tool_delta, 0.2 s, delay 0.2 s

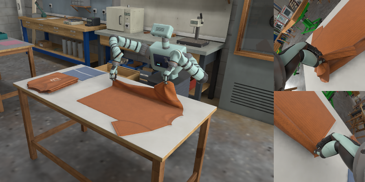R -163 704 1835, 13 98 18, -59 22 -77, 0, tips 14 34 103, 18 48 105, 3 46 104. L 226 604 1540, 3 100 5, 57 -6 82, 0, tips 14 -35 103, 18 -47 104, 4 -45 103. Base. Camera 1575, 1 40 92, 100 -3 0

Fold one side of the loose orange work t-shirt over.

R500499499500500500500t504532480i498477488m501490495 L500501499500500500500t504469481i498522488m501508496
